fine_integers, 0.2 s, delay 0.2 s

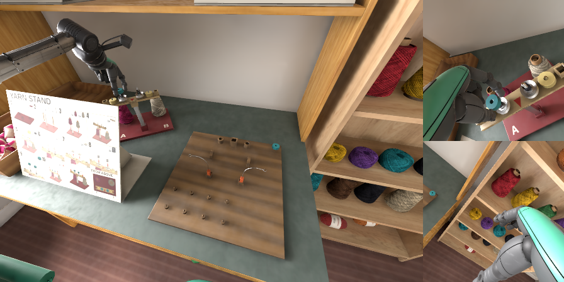R 352 -371 436, 0 0 -100, 100 0 0, 96, tips 15 -12 123, 21 106 124, 4 106 125, -13 107 122, -28 104 102. L 618 477 218, 1 -1 -100, -85 -53 0, 3, tips -1 -35 125, 31 -62 125, 7 -45 70, -10 -42 63, -22 -41 56. Base. Head 12 39. Camera 126 18 508, 70 17 -70, 21 -98 -2
35218,-37098,43550,-22207,-22164,-44,9600,1493,-1209,12305,2111,10569,12422,396,10635,12531,-1254,10673,12161,-2814,10438,10221,61805,47707,21802,27411,-15287,214,314,-114,-3536,12463,3098,-6197,12483,656,-4504,6990,-972,-4177,6252,-2162,-4108,5553,0,0,0,2141,6754

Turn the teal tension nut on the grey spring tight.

35218,-37091,43550,-22205,-22165,-40,9600,1492,-1200,12307,2112,10562,12425,393,10631,12533,-1256,10666,12164,-2815,10434,10224,61805,47677,21793,27402,-15292,211,1894,1562,-2447,12469,1482,-7227,12518,654,-4503,7001,-975,-4179,6270,-2106,-4116,5465,5,-14,-1,2167,6750
